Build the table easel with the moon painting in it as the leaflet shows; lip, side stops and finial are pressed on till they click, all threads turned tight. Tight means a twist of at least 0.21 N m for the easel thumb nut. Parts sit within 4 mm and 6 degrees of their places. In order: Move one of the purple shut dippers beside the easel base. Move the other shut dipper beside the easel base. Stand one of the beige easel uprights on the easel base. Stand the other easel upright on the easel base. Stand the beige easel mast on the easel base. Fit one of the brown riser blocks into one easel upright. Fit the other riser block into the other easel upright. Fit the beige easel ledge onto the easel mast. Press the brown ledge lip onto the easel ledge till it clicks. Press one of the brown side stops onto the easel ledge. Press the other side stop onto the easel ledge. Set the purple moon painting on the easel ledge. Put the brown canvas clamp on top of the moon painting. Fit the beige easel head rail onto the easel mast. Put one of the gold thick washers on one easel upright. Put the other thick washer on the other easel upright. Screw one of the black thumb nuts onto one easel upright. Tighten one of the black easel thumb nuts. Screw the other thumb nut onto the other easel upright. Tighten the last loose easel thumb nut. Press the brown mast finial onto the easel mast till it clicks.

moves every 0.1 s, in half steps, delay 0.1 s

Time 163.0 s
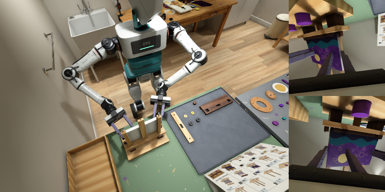C553 R467688321563499422578500563069e371649409 L506688338480500402598499480032e578646426

R516508509 L484506500
hold
hold
R512500508500496500500 L487500500
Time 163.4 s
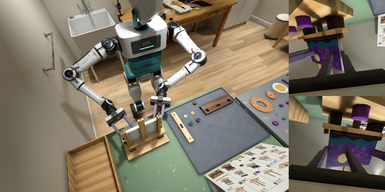C553 R467689321563499422578500563069e372650409 L506689338479499402598499479032e578646426

R508500507 L492500501500504500500
R505500504500498500500 L497500500500500500500
R499500502 L503500503
R484500500 L512500510
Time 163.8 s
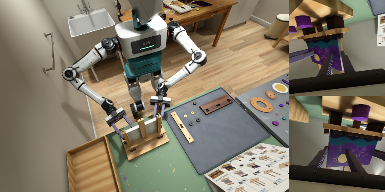C553 R466689321562498422578500562067e372650409 L507689338480499402598499480030e578647426

R466496497 L526496522500500500500e525488511
R446480498502500501500 L538480541e540476518
R436468500502502501500 L548466555503498497500e555464529
R441470501507508504500 L560464559511490491500e553446530
